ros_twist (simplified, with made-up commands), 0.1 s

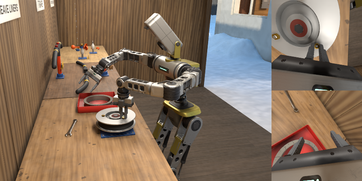R 541 -330 170, 71 5 -71, 58 -61 54, 90. L 457 122 111, 0 0 -100, -71 71 0, 16. Base. Camera 1026 1362 753, -44 -84 -33, -89 46 0

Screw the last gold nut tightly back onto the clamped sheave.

right_twist: {linear: {x: 0.000, y: 0.000, z: 0.000}, angular: {x: 0.00, y: 0.00, z: 0.00}}
right_gripper: {position: 0.090}
left_twist: {linear: {x: 0.000, y: 0.000, z: 0.000}, angular: {x: 0.00, y: -0.01, z: -2.07}}
left_gripper: {position: 0.008}
cmd_vel: {linear: {x: 0.000, y: 0.000}, angular: {z: 0.00}}
